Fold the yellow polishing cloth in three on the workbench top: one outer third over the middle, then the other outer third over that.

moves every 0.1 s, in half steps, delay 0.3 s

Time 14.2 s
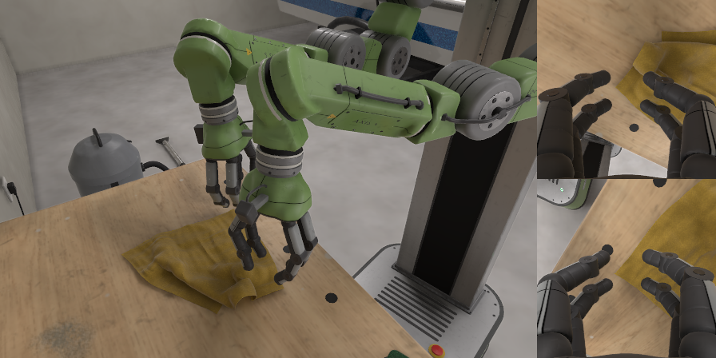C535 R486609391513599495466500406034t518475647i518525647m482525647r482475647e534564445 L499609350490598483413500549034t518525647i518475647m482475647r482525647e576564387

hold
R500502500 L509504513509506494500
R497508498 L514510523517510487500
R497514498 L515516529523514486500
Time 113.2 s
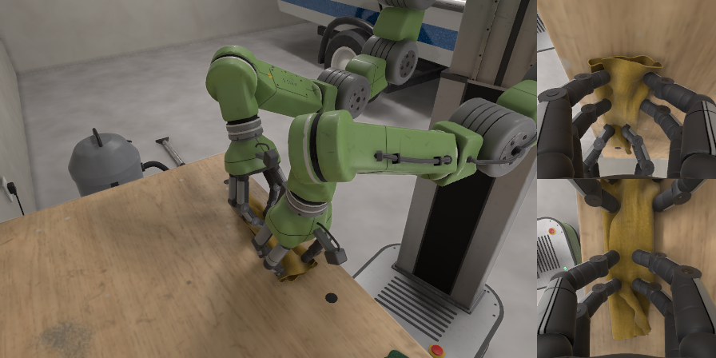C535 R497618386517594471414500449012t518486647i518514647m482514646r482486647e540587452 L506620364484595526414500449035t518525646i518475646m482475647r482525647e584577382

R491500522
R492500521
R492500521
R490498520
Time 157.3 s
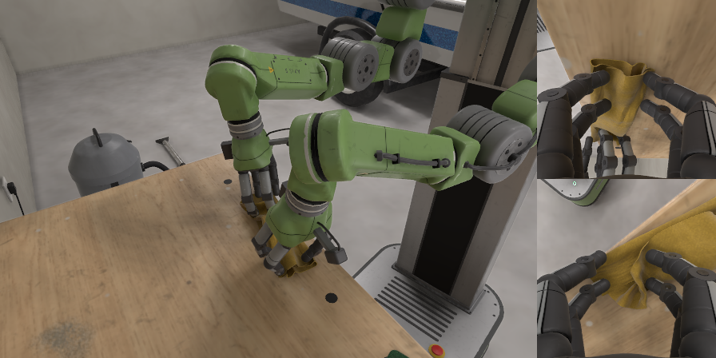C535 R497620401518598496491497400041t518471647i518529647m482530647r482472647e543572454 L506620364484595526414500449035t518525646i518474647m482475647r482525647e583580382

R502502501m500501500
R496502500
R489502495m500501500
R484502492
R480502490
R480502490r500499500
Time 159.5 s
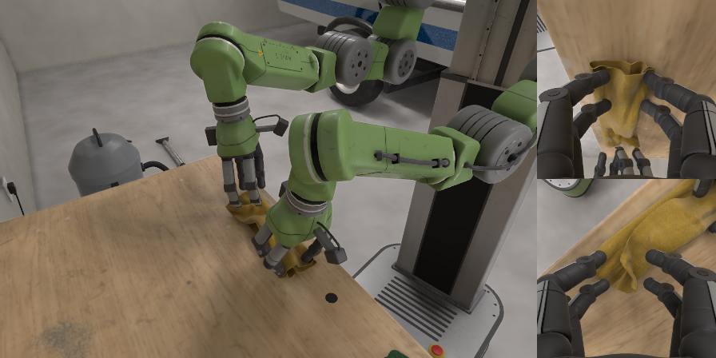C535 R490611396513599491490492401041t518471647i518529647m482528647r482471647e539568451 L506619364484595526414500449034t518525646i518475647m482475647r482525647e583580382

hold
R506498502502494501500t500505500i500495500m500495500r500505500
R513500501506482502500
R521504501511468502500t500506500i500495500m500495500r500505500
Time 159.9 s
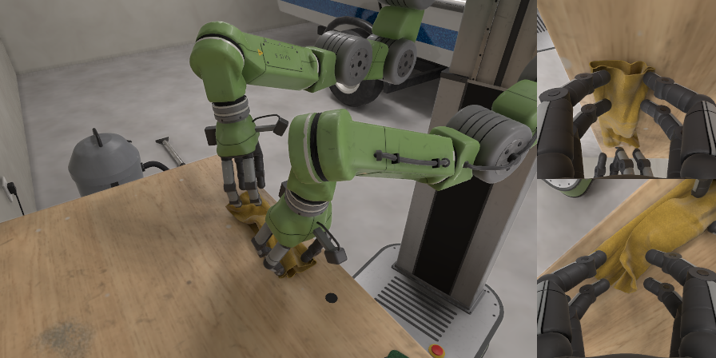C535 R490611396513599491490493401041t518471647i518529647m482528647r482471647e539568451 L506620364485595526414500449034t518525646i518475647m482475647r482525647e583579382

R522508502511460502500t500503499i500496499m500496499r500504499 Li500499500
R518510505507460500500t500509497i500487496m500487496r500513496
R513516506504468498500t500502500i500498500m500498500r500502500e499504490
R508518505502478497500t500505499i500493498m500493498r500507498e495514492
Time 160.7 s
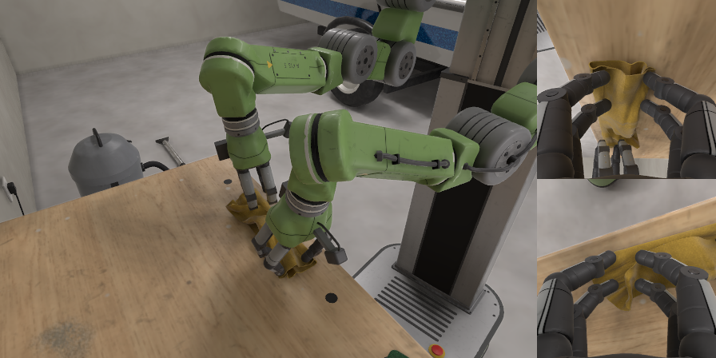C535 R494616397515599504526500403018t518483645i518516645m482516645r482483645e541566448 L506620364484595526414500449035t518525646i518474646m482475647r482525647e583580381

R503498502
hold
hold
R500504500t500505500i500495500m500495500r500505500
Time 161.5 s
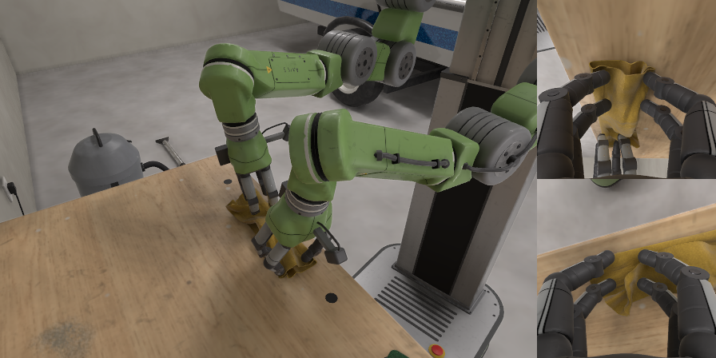C535 R494618398515599505529500404022t518482647i518519647m482519647r482480647e540567448 L506620364484595526414500449035t518525646i518475647m482475647r482525647e583580381

Rt500505500i500495500m500495500r500505500
Rt500505500i500495500m500495500r500505500
Rt500505500i500495500m500495500r500505500
Rt500505500i500495500m500495500r500505500 Li500500501
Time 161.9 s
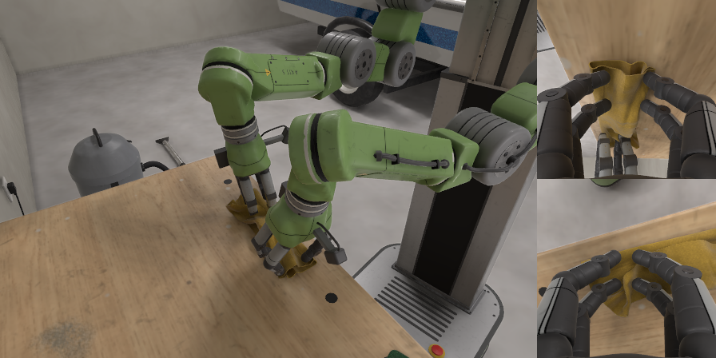C535 R494618397515599505529500404009t518488647i518513647m482513647r482486647e540567448 L506620364484595526414500449035t518525646i518474646m482475647r482525647e583580381

Rt500505500i500495500m500495500r500505500
Rt500505500i500494500m500494500r500506500
Rt500506499i500494499m500493499r500507499
Rt500505499i500492499m500492499r500508499
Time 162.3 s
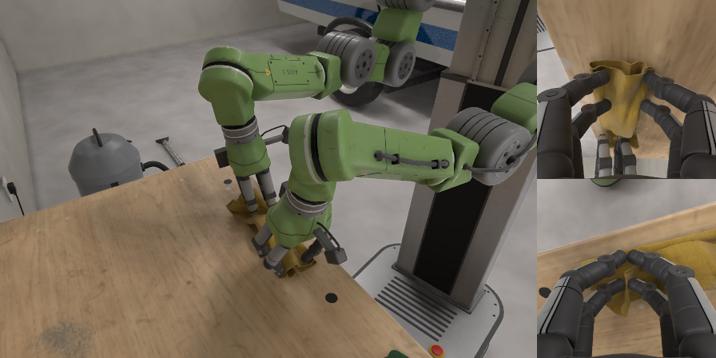C535 R494618397515599505529500404000t518494647i518508647m482508647r482491647e540567448 L506620364484595526414500449035t518525646i518474646m482475647r482525647e583580381

Rt500507497i500490496m500489495r500511495
R502494501500502500500t500516491i500476487m500475486r500525486
R500488500500506500500t500527483i500462474m500461473r500539473
R500484500500508500500t500533478i500455465m500454464r500546464
R500484500500508500500t500532478i500455465m500454464r500546464
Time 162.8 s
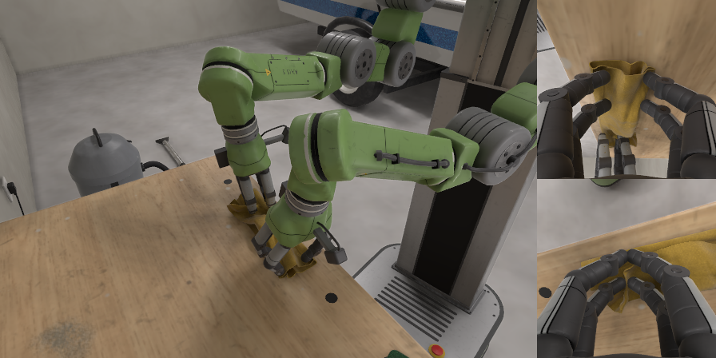C535 R494618397515599505529500404000t518496648i518507649m482508649r482492649e540567448 L506620364484595526414500449035t518525646i518475647m482475647r482525647e583580381

R498484499499514502500i500455464
R497482498499520502500
R498482496501524503500
R498482496501524503500
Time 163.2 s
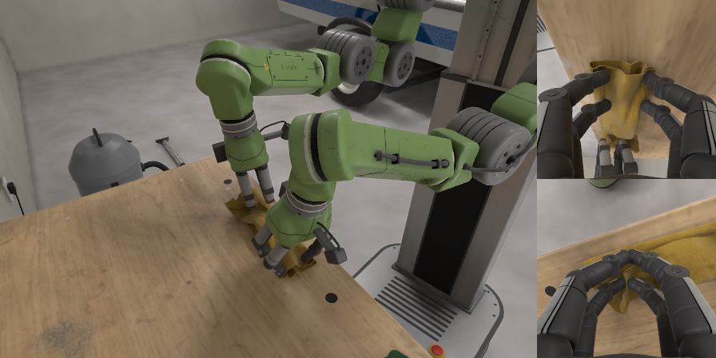C535 R494615397515599504523500403000t518498647i518507648m482507648r482492648e540566448 L506620364484595526414500449035t518525646i518475647m482475647r482525647e583580381

R499488497 Li500500499
R502494501499506502500
hold
hold
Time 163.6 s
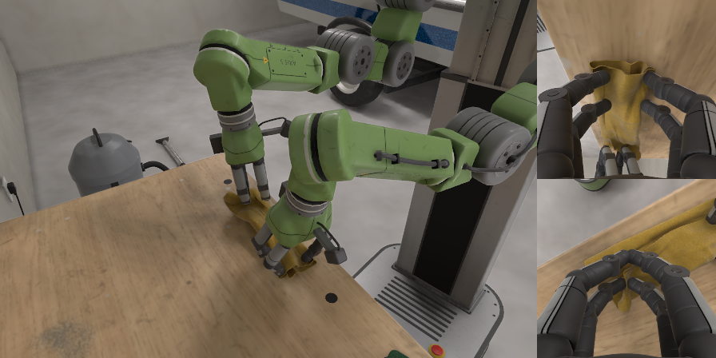C535 R493612396514599501507500400000t518498647i518507648m482507648r482492648e539566447 L506620364484595526414500449035t518525646i518475647m482475647r482525647e583580381

hold
R503498499 Li500500501
hold
hold
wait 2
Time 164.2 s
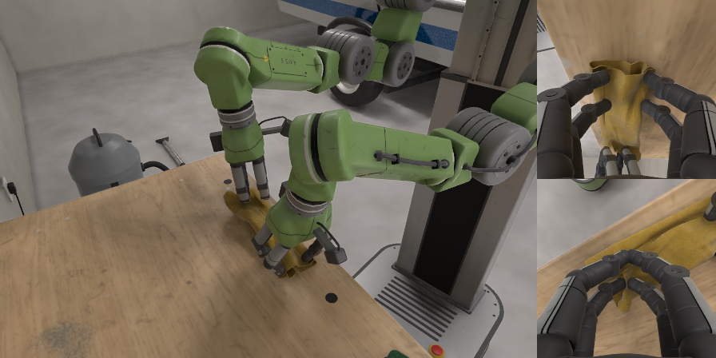C535 R493612396514599501506500400000t518498647i518507648m482507648r482492648e539566448 L506620364484595526414500449035t518525646i518474646m482475647r482525647e583580381

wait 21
Li500499500
hold
hold
hold
hold
hold
hold
hold
hold
R497490498501512498500
R491484492499526497500
R485480486499538497500
R484482485500542496500 Li500500499
R484482485499544494500e476492489
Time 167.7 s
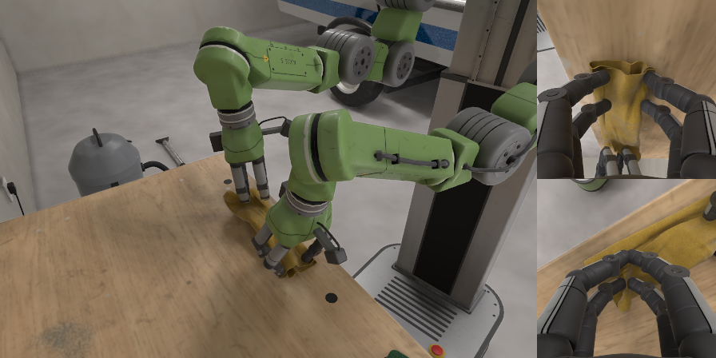C535 R492612396514599501504500400000t518498647i518507648m482507648r482492648e539566447 L506620364484595526414500449035t518525646i518474647m482475647r482525647e583580381

R484488485498544496500e479494492
R482492484498544496500 Li500500501
R480496483498544496500e481504493
R480500483495546497500
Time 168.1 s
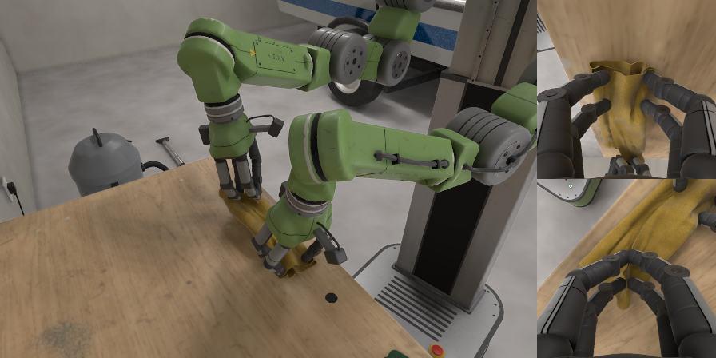C535 R489608392517598496476500403000t518498647i518507648m482507648r482492648e534564445 L506620364484595526414500449035t518525646i518474646m482475647r482525647e583580381

R481506481495546497500
R480508480497544498500
R480510480497544498500
R482514484497542498500e488518497
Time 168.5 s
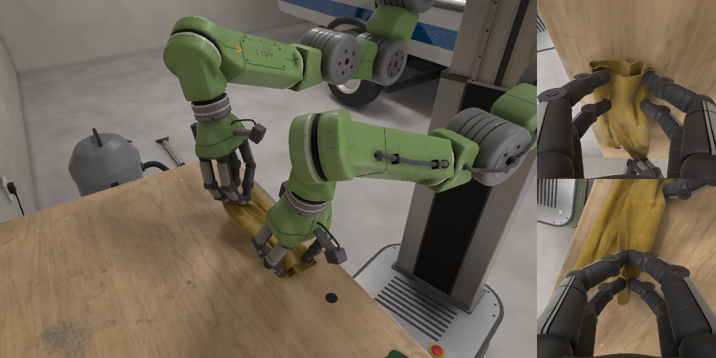C535 R484607388518598489447500415000t518498647i518507648m482507648r482492648e531565444 L506620364484595526414500449035t518525646i518474647m482475647r482525647e583581381

R482518487497538498500
R486518489497532498500
R490520489497526501500
R494520491497522501500
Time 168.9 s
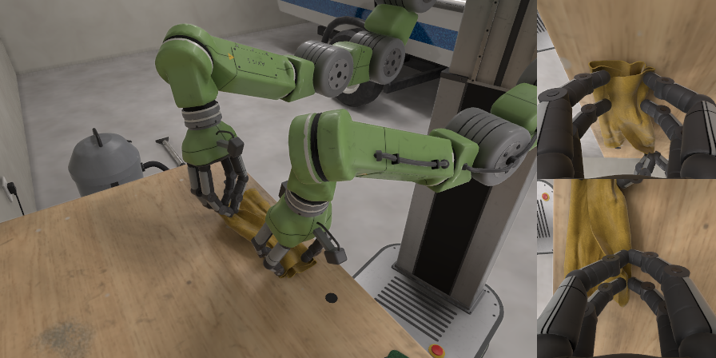C535 R480610384515597482423500436000t518498647i518507648m482507648r482492648e528570443 L506620364484595526414500449035t518525646i518474647m482475647r482525647e583580381

R494518494498518499500
R497510498498512499500
hold
hold
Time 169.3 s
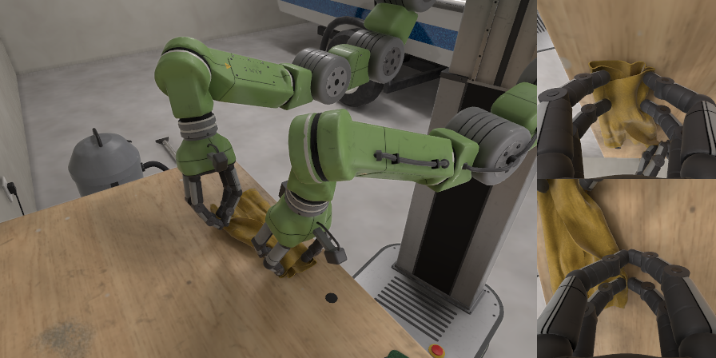C535 R477615381512597477411500454000t518498647i518507648m482507648r482492648e527575443 L506620364484595526414500449035t518525646i518474647m482475647r482525647e583580382

hold
hold
hold
hold
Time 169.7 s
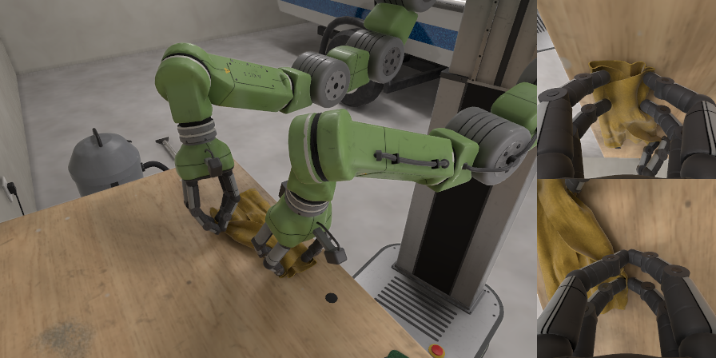C535 R476616381512596476410500457000t518498647i518507648m482507648r482492648e527576443 L506620364484595526414500449035t518525646i518474647m482475647r482525647e583580381

hold
hold
hold
hold
Li500501500
hold
hold
hold
hold
hold
hold
hold
Li500500499
hold
hold
Li500499500
hold
Li500500501
hold
hold
hold
hold
hold
hold
hold
Li500499500
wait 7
R500500496502500501500
R499504490503500502500
R500506488505500503500
R499508490505500503500
R500508493
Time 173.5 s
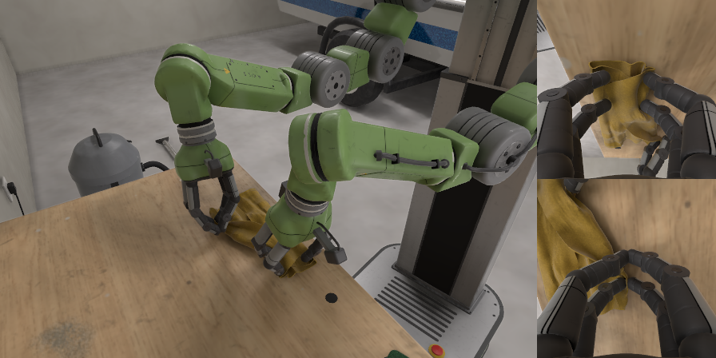C535 R476616380511597477410500457000t518498647i518507648m482507648r482492648e527575443 L506620364484595526414500449035t518525646i518474646m482475647r482525647e583580382

R500508496503500502500
R503510499
R503510499
hold
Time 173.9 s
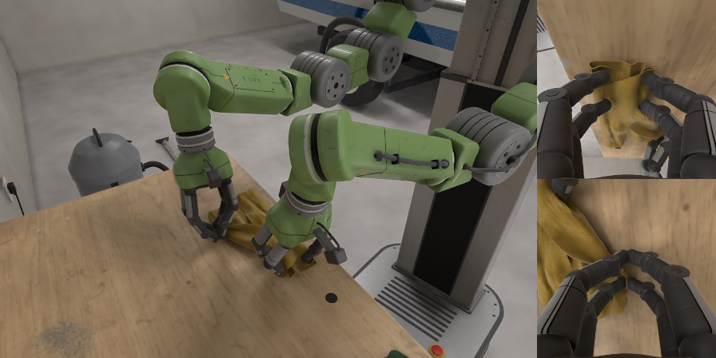C535 R475618378510597480410500457000t518498647i518507648m482507648r482492648e526574440 L506620364484595526414500449035t518525646i518474647m482475647r482525647e583580382

hold
hold
Rt500529480i500458468m500456467r500543468
Rt500523486i500465477m500464476r500536477
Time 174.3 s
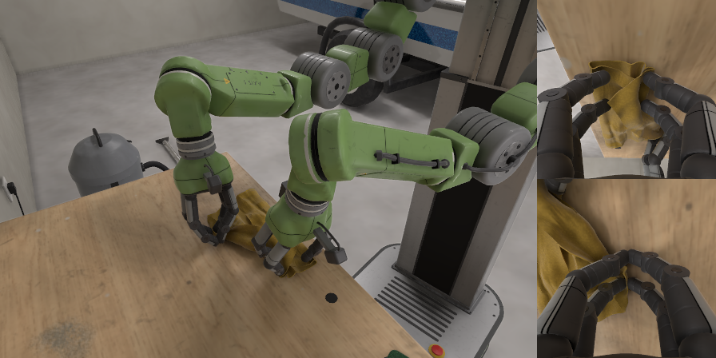C535 R475620378510598481410500457000t518498647i518507648m482507648r482492648e526575440 L506620364484595526414500449035t518525646i518474647m482475647r482525647e583580382

Rt500517491i500473485m500472485r500528485
Rt500516492i500474486m500473486r500527486
R500500500t500512493i500479488m500478488r500522488
R498500499t500497498i500496495m500495495r500505495
R495500497t500483499i500513498m500513498r500488498
R495500497t500481500i500519499m500518499r500483499
R497498498t500483500m500519500r500481500 Li500500501
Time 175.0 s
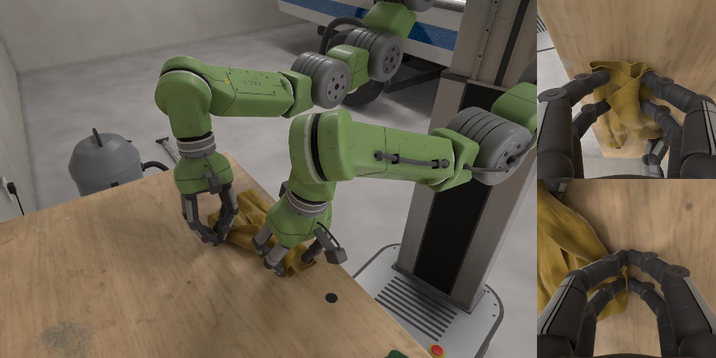C535 R475620378510598481410500457000t518497647i518507648m482507649r482492648e526575440 L506620364484595526414500449035t518525646i518474647m482475647r482525647e583580381

R498498499t500492500m500510500r500490500
R497496498m500505500
R497496498m500501500
R497498498
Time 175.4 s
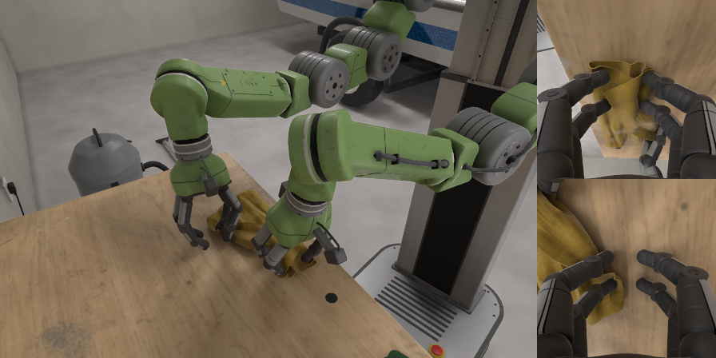C535 R473620377510598481410500457028t518478647i518522646m482522646r482478646e525574439 L506620364484595526414500449035t518525646i518474647m482475647r482525647e583580381

R497498498m500499500
R497498498r500501500
R497498498 Li500500499
hold
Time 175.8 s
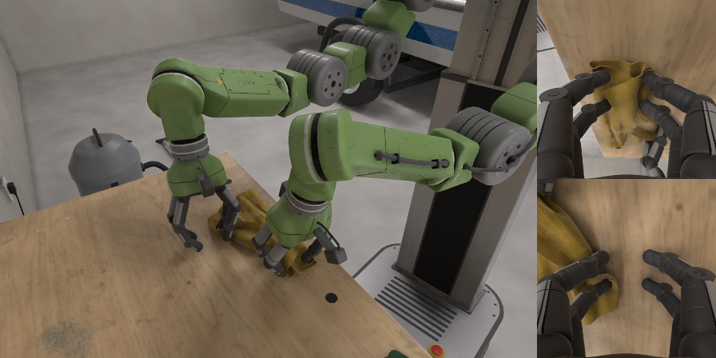C535 R472620377510598481410500456035t518475646i518525646m482526646r482474646e524573438 L506619364484595526414500449035t518525646i518475647m482475647r482525647e583580381

hold
R502498501
hold
hold
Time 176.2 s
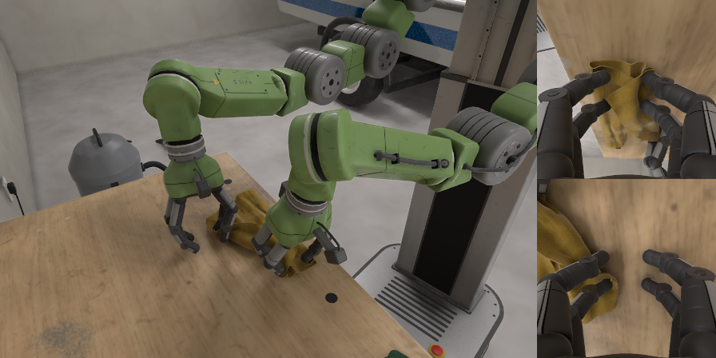C535 R471620376510598481410500457035t518475646i518525646m482525646r482475646e523572438 L506620364484595526414500449034t518525646i518475646m482475647r482525647e583580382

R503498502
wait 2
Rt500505500i500495500m500495500r500504500
R506498502 Li500500501
R510498504t500505500m500495500r500504500
R510498504t500505500i500495500m500495500r500504500
R508498505t500505500m500495500r500504500
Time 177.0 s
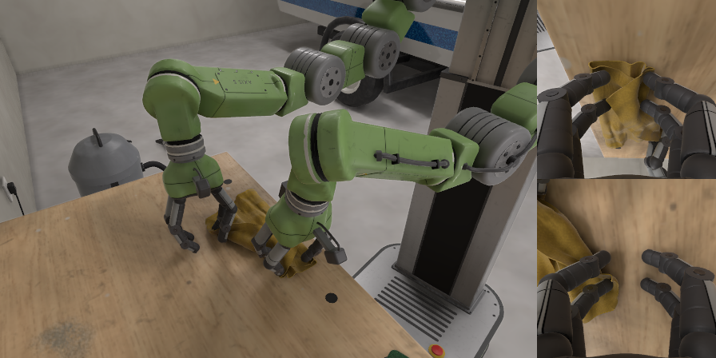C535 R471620376510598481410500457030t518477646i518523646m482523646r482476646e523572438 L506620364484595526414500449035t518525646i518475646m482475647r482525647e583580382

R508498505t500505500i500495500m500495500r500504500
R510498504t500505500i500495500m500495500r500504500
R508496503t500505500i500495500m500495500r500504500
R510498504t500505500i500495500m500495500r500504500
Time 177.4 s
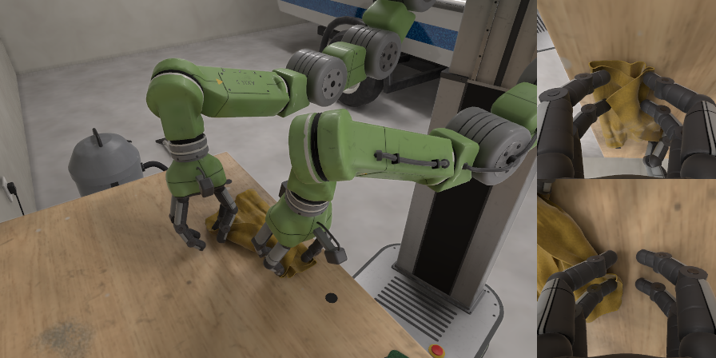C535 R472620377509598481410500457018t518484646i518518646m482517646r482481646e524573438 L506620364484595526414500449035t518525646i518475647m482475647r482525647e583580382

Rt500505500i500495500m500495500r500504500
R510500504t500505500i500495500m500495500r500504500
R508498503t500505500i500495500m500495500r500504500 Li500500499
R510498504t500505500i500495500m500495500r500504500
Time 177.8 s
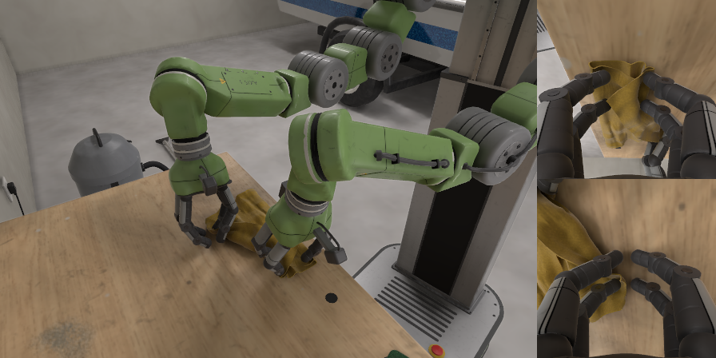C535 R473620377509598481410500457006t518490646i518512647m482512647r482486646e525574439 L506620364484595526414500449035t518525646i518475647m482475647r482525647e583580381

R508498505t500505500i500495500m500495500r500504500
Rt500505500i500494500m500494500r500505500 Li500499500
Ri500493499m500494499r500506500
Ri500492498m500494499r500507499
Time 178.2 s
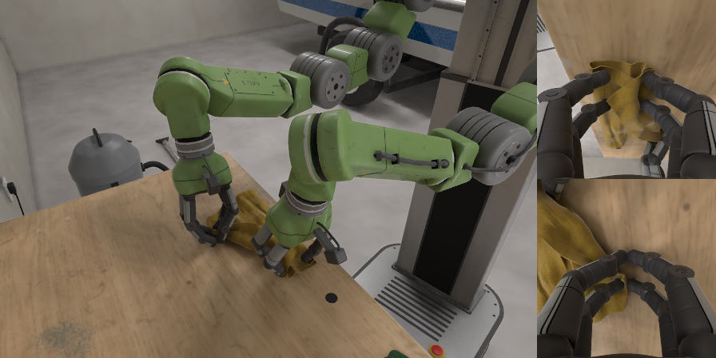C535 R475620378510598481410500457000t518495647i518508647m482507647r482489647e526575439 L506620364484595526414500449034t518525646i518475646m482475647r482525647e583580382

Rt500505498i500493497m500494498r500505498
Rt500517491i500476487m500477487r500522488
Rt500528482i500462474m500462474r500537476 Li500500501
R505494503t500527483
R505484508t500522487i500468480m500468480r500531482
R507476511500498500500t500524485i500464477m500465477r500535479
R509474513502494501500t500527483i500461473m500461473r500538475
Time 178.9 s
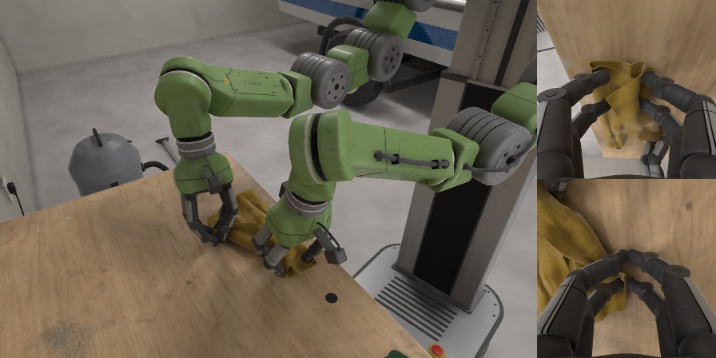C535 R475620378510598481410500457000t518497648i518507648m482506648r482490648e526575440 L506620364484595526414500449035t518525646i518474646m482475647r482525647e583580382

R510474511502494501500t500530480i500458469m500458468r500541471
R508472510500494500500t500532478i500455465m500455464r500544467
R506480509500494500500t500532477i500455464
R506490506
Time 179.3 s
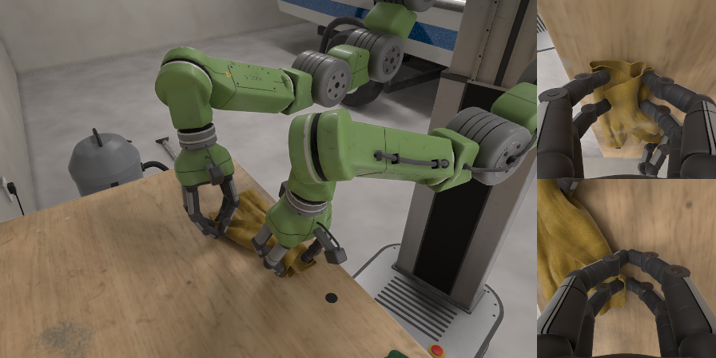C535 R476616380510598481411500455000t518498647i518507648m482505648r482490648e527574441 L506620364484595526414500449035t518525646i518475647m482475647r482525647e583580381

hold
Rt500531478 Li500500499
hold
hold
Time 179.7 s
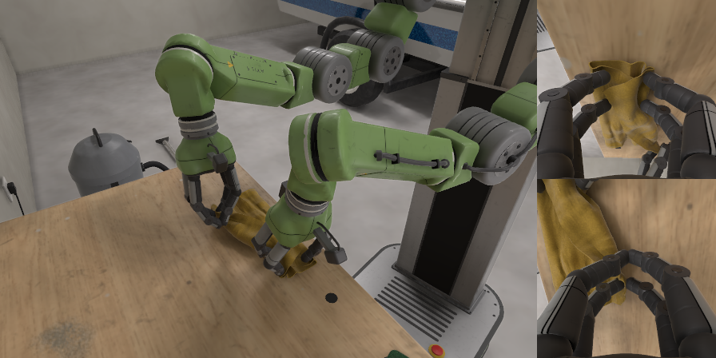C535 R477613381510598482412500452000t518498647i518507648m482505648r482490648e527573441 L506620364484595526414500449035t518525646i518475647m482475647r482525647e583580381

hold
hold
Li500500501
hold
R502498501
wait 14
Li500500499
hold
hold
hold
Li500500501
hold
hold
hold
hold
hold
hold
hold
hold
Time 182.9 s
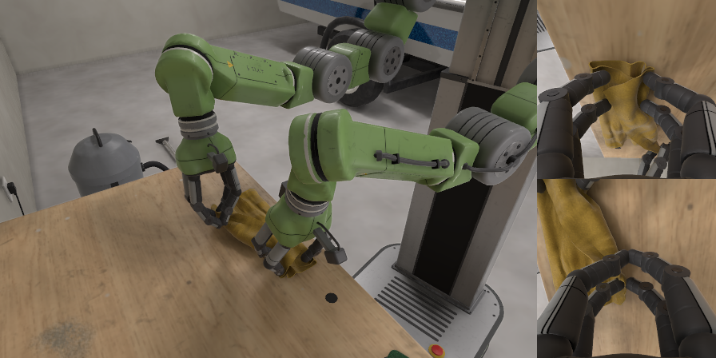C535 R477613381510598482412500452000t518498647i518507648m482505648r482490648e527572441 L506620364484595526414500449035t518525646i518475647m482475647r482525647e583580382

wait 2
R508486505500496500500
R517476511500492500500
R522470514500488500500
R525472516500486500500
R527478522500484500500
R531484526500482500500 Li500499500
R531490529500480500500
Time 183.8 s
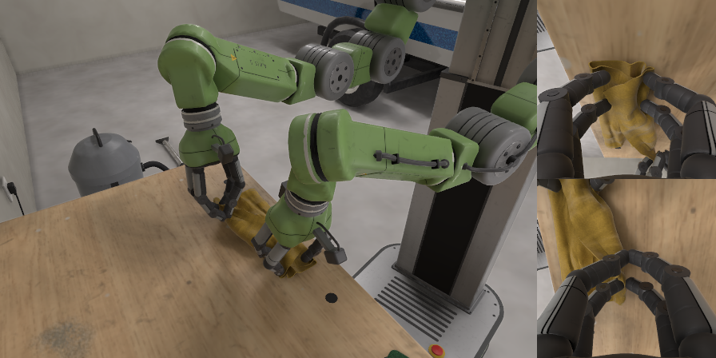C535 R479609383511598482415500448000t518498647i518507648m482505648r482490648e528571442 L506620364484595526414500449035t518525646i518475647m482475647r482525647e583580381

R533494530500478500500
R533498530501478498500r500544467
R533498530501478498500
R531502529503480499500
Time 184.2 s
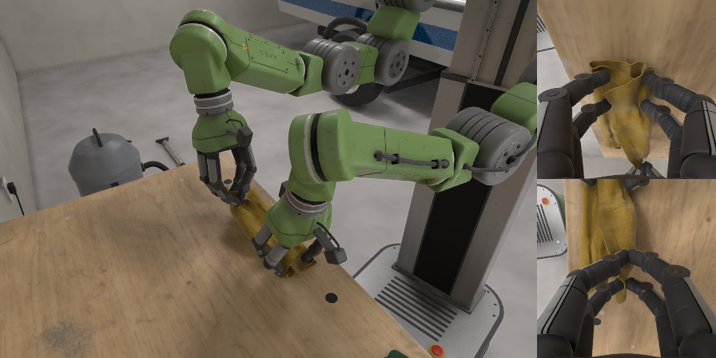C535 R484606388512598483422499437000t518498647i518507648m482505648r482490648e532570446 L506620364484595526414500449035t518525646i518475647m482474647r482525647e583580381

R531506529502480501500
R528512527500480500500
R526518523501482498500
R520520520501486498500
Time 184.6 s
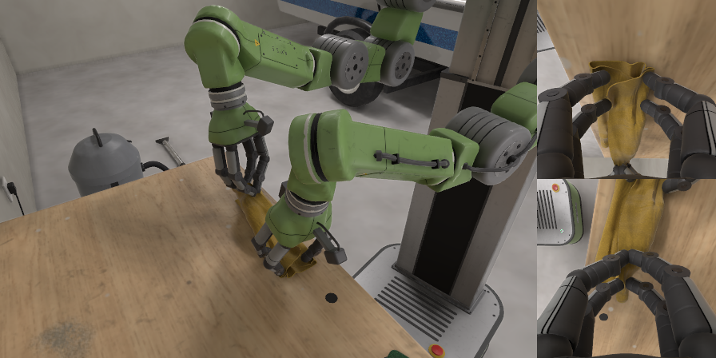C535 R491606394515598485432499426000t518498647i518507648m482505648r482490647e537569450 L506620364484595526414500449035t518525646i518474647m482474647r482525647e583580381

R518520516500490500500
R515520514500492500500
R512518510
R506510506
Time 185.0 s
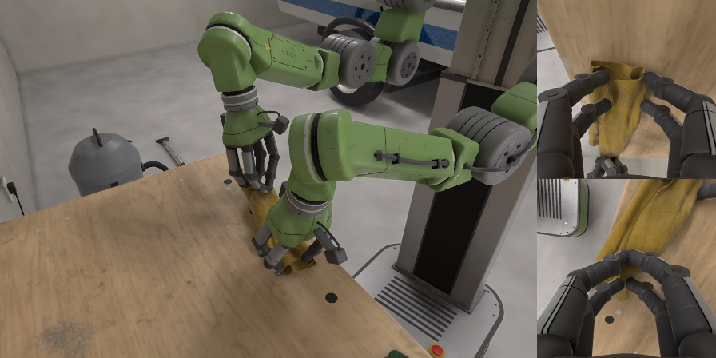C535 R496610399517598488443499418000t518498647i518507648m482505648r482490647e543571455 L506620364484595526414500449035t518525646i518474647m482474647r482525647e583580381

hold
hold
R503498499500498500500
Li500501500
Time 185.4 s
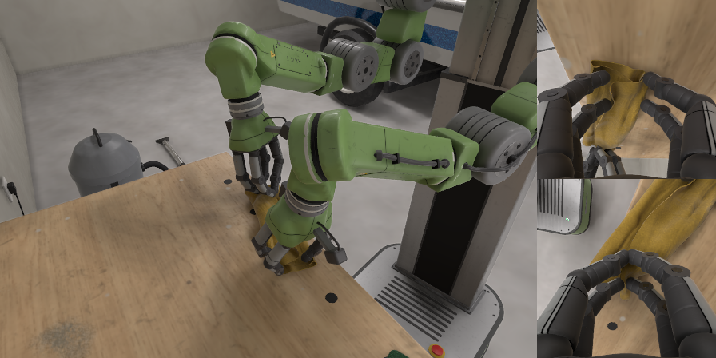C535 R497613401517598488445500417000t518498647i518507648m482505648r482490647e544573456 L506620364484595526414500449035t518525646i518474647m482474647r482525647e583580381

hold
hold
R502498501499500497500 L504488500t500503500i500497500m500497500r500503500
R501498503496500495500 L504478500t500509500i500490500m500492500r500509500
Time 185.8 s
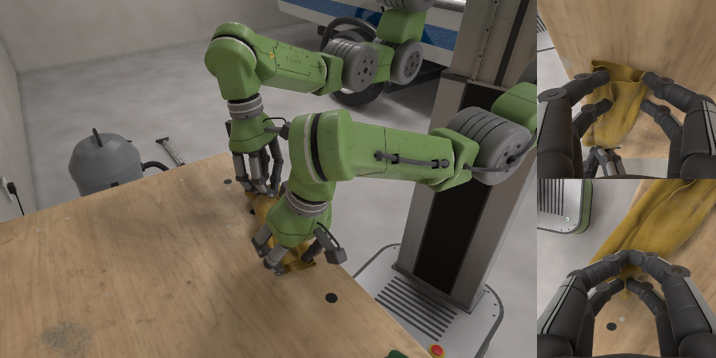C535 R497613401518598488446500416000t518498647i518507648m482505648r482490647e544573456 L506620364484595526414500449035t518525646i518474647m482474647r482525647e583580381

R501498503494500491500 L505470503t500512500i500487500m500488500r500512500
R501496503491500487500 L505470508496502502500
R501496503491500487500 L503474518482506505500i500495500
R501496503492500490500 L498480529470510507500
R501498503494500491500 L495484537463512510500
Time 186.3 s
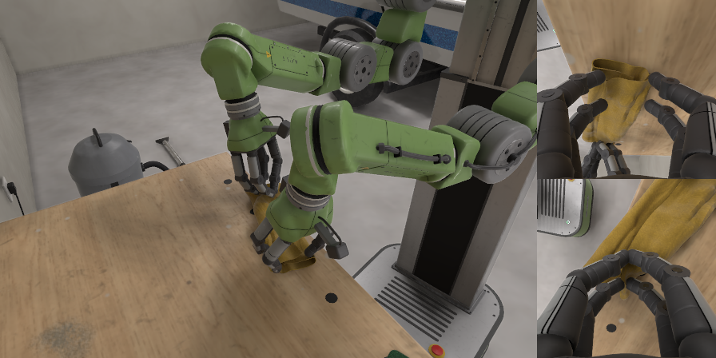C535 R497613401522596485446500416000t518498647i518507648m482505648r482490647e542573456 L507615364484595526414500449054t518535646i518465647m482466647r482534647e583579382

R501496503494500491500 L494488536460514510500
R501498503494502491500 L495492537464516512500
R502498501494500494500 L495496537468516513500
R502498501496500495500e493484503 L498506529478514512500
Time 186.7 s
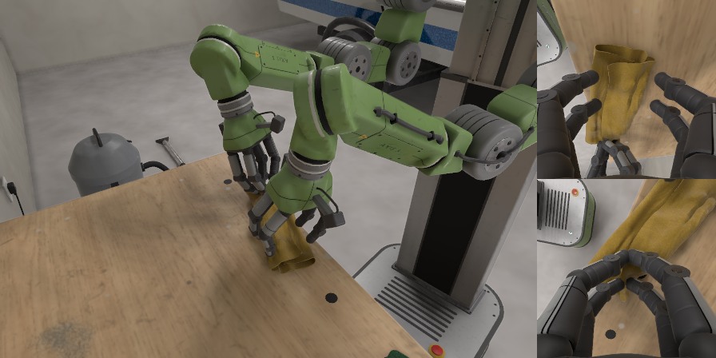C535 R497612401528594481446500416000t518498647i518507648m482505648r482490647e540573457 L506612369480598510412487455059t518538646i518462647m482462647r482537647e584583389

R502498501498500496500 L499514521489512510500
L501512510497506508500
R503500499498500499500
hold
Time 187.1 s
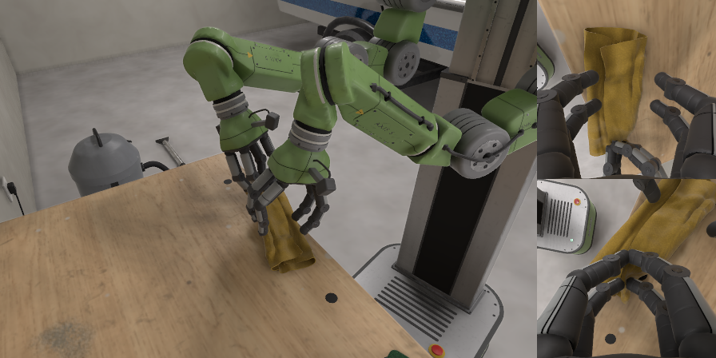C535 R497612401533592478445499416000t518498647i518507648m482505648r482490647e539572458 L504612375472596491409471469060t518538646i518462647m482462646r482537647e587589398

hold
R503496502 L506506499500504500500
L509512496500508500500
R504496500 L509516496
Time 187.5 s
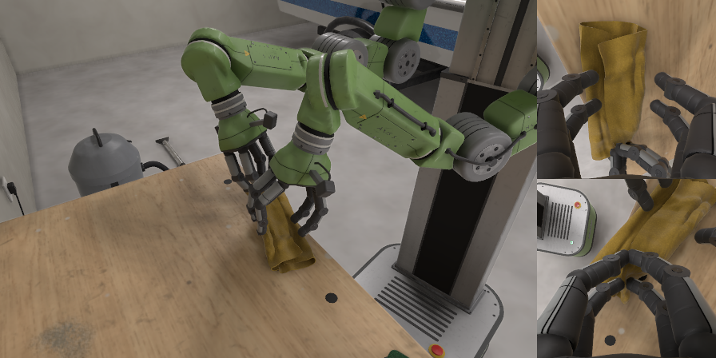C535 R497612401535591476445499416000t518498647i518507648m482505648r482490647e538571458 L504613376469594490410467472060t518538646i518462647m482462647r482538647e589592399

L504514498
L503514499
L503514499
L501508498500498500500
